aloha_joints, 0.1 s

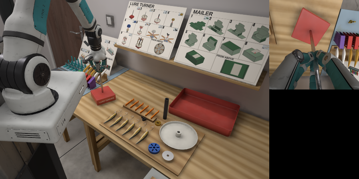R joints -80 30 113 7 27 -23, 135 528 1038, -3 17 -98, -13 98 18, 6, tips 0 -7 145, 9 -1 149, 7 11 147, -8 11 147, -10 -1 147. Torso joints 836. Base. Camera 420 -452 1561, -6 83 -56, 100 7 -1
[-1.403, 0.532, 1.966, 0.120, 0.473, -0.404, 0.04, 0.000, -0.007, 0.145, 0.009, -0.001, 0.149, 0.007, 0.011, 0.147, -0.008, 0.011, 0.147, -0.010, -0.001, 0.147, 0.836, 0.000, 0.000, 0.000]

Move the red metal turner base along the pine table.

[-1.403, 0.530, 1.974, 0.121, 0.472, -0.405, 0.03, 0.000, -0.010, 0.145, 0.012, 0.000, 0.149, 0.005, 0.010, 0.146, -0.007, 0.010, 0.147, -0.011, -0.001, 0.148, 0.836, 0.000, 0.000, 0.000]
